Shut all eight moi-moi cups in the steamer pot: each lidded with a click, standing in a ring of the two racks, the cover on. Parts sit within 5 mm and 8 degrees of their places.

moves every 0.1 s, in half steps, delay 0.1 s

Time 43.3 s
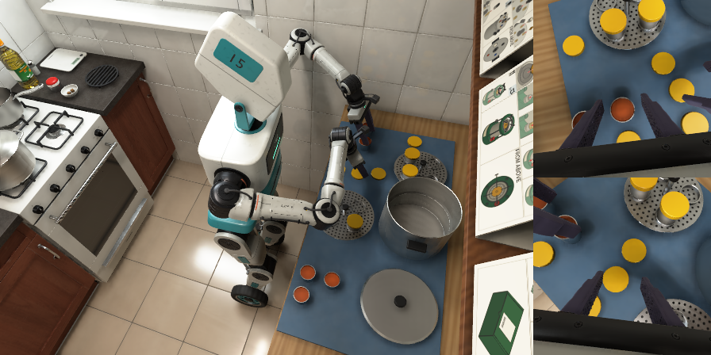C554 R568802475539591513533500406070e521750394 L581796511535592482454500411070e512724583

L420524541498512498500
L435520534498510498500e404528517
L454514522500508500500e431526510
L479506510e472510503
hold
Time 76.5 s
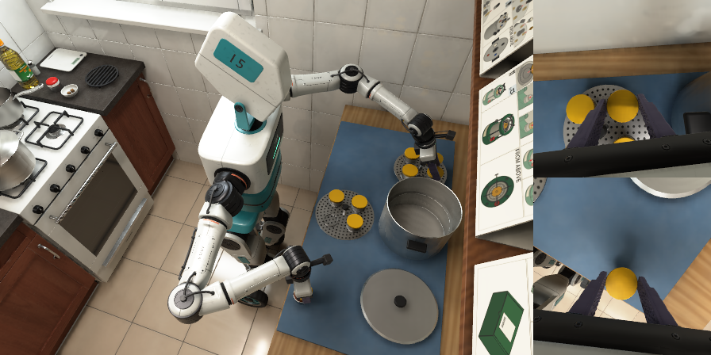C554 R504798350509600501511500401058e429728321 L637795461543589489477500403058e555725521

R496514498 L498510500502500500500
R494528497 L498518500502500502500
R496526500 L498520500
R498514500 L500516500
R494506499 L500512500
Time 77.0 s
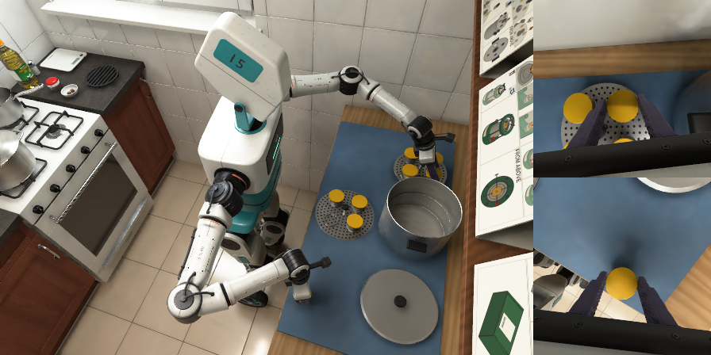C554 R504803350509600501511500401058e428729321 L637798461542590490477500403058e555726520

R490504499 L500510500
R488502499
R490504499
R494506499501502492500
R498508500502502482500e444530521
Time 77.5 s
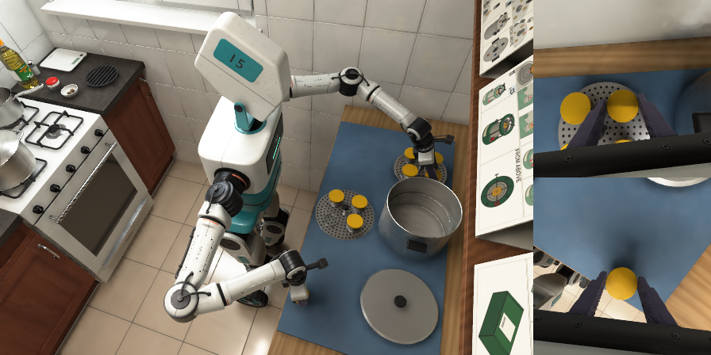C554 R501804350509600501511500401058e425730322 L637800461543590490477500403058e555727520

R498514500502500476500e433536530
R500520500502500478500e443516527
R498524500501500488500
R498530500
R498530500
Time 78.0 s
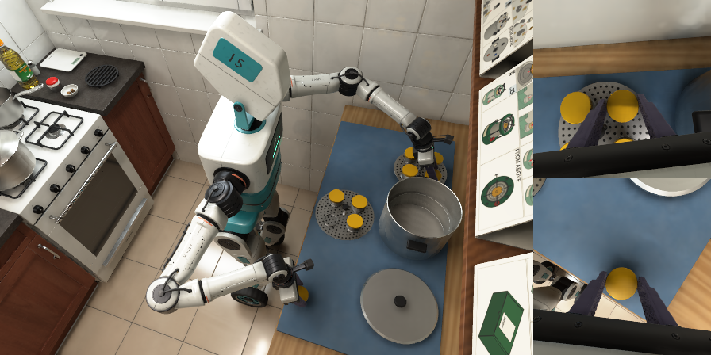C554 R501805350527596502510499401058e411735328 L637800461543590490476500403058e555727520

R498524500
R496506498
R498486500
R506460501
R516442501
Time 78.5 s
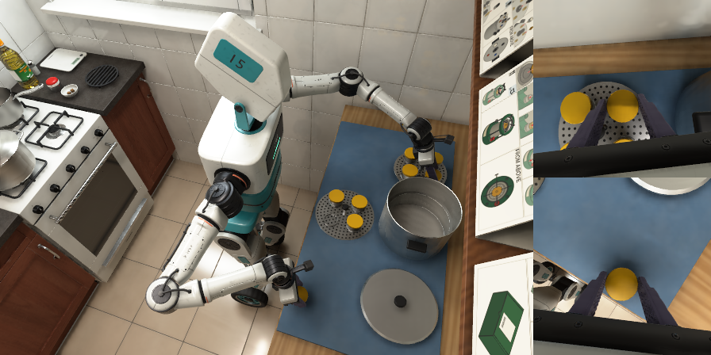C554 R501805349526596503510500401058e411735328 L637800461542590490477500403058e555727520

R512460501
R504486500
hold
hold
hold
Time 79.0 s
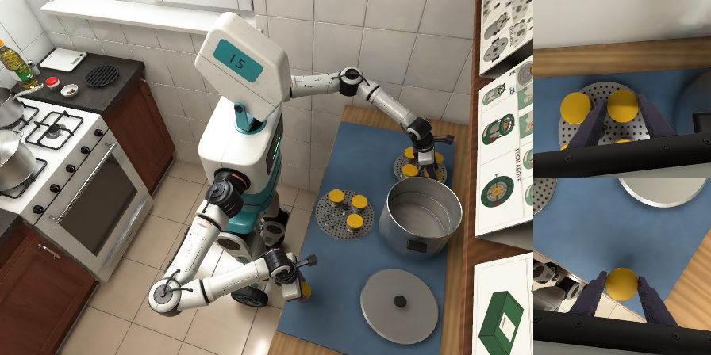C554 R503797350526597503510500401058e413734327 L637800461542590490477500403058e555727520

R522500522500498500500 L500502498500500500512
R544500546500496500500
R558500564500494500500
R565500574500494498500
R565498582502494498500
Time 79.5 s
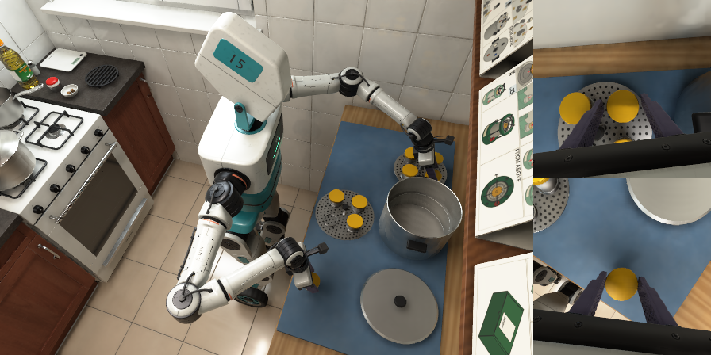C554 R513797360526597503513500401058e427729321 L637800461542590490477500403070e555727520

R560498586502492498500e629458496 L500496500
R552500591500492498500e626460506 L500482500
R544498594500494498500e625468520 L497466506500502500500
R531498599502494498500e616476529 L483460533500506500500
R523498601502492498500e609478538 L468460559500512502500
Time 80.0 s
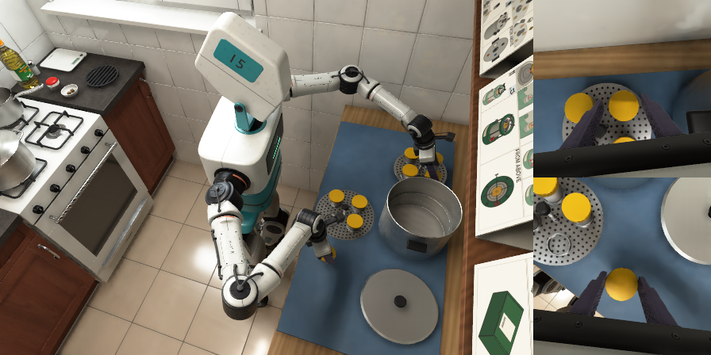C554 R527797382526596504519499402058e463718321 L637796461542590490476500403070e555726521

R515500604502492498500e606484548 L466472567500512502500
R511502603502494498500e603490558 L473486556500510502500
R513506602500494498500e602494568 L483496531502506502500
R517510598500492498500e594500573
R519512582502494500500e572504565
